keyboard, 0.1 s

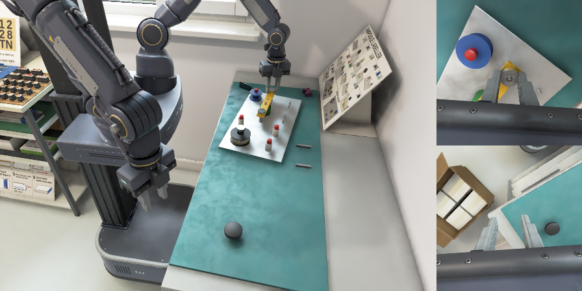R -140 524 424, 0 100 0, 62 0 79, 35. L 216 639 1081, 0 100 0, 99 0 16, 25. Base. Camera 714, 0 66 75, 100 0 0

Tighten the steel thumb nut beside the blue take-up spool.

L> e6 x25
